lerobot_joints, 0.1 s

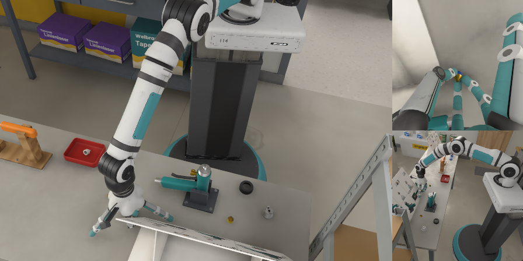R joints 30 77 58 6 46 134, 643 -310 817, 2 7 -100, -98 -21 -3, 15, tips 0 -15 148, 113 -36 129, 9 13 148, -9 13 147, -113 -37 129. Torso joints 820. Base. Camera 1163 -165 1779, -68 3 -73, -1 100 6
{"j1.pos": 29.6, "j2.pos": 76.8, "j3.pos": 58.5, "j4.pos": 5.8, "j5.pos": 46.0, "j6.pos": 134.0, "grip.pos": 10, "thumb_x.pos": 0.0, "thumb_y.pos": -14.8, "thumb_z.pos": 147.9, "index_x.pos": 112.6, "index_y.pos": -36.4, "index_z.pos": 129.4, "middle_x.pos": 9.4, "middle_y.pos": 13.3, "middle_z.pos": 147.8, "ring_x.pos": -9.2, "ring_y.pos": 13.0, "ring_z.pos": 147.5, "little_x.pos": -112.7, "little_y.pos": -36.8, "little_z.pos": 129.0, "t1.pos": 819.8, "forward.pos": 0.0, "left.pos": 0.0, "turn_left.pos": 0.0}

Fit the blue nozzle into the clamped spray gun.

{"j1.pos": 29.9, "j2.pos": 75.0, "j3.pos": 60.7, "j4.pos": 5.8, "j5.pos": 45.7, "j6.pos": 133.6, "grip.pos": 0, "thumb_x.pos": 0.0, "thumb_y.pos": -9.0, "thumb_z.pos": 143.8, "index_x.pos": 111.1, "index_y.pos": -35.9, "index_z.pos": 131.0, "middle_x.pos": 6.5, "middle_y.pos": 8.9, "middle_z.pos": 144.2, "ring_x.pos": -6.7, "ring_y.pos": 9.9, "ring_z.pos": 144.5, "little_x.pos": -110.2, "little_y.pos": -36.2, "little_z.pos": 131.5, "t1.pos": 819.8, "forward.pos": 0.0, "left.pos": 0.0, "turn_left.pos": 0.0}
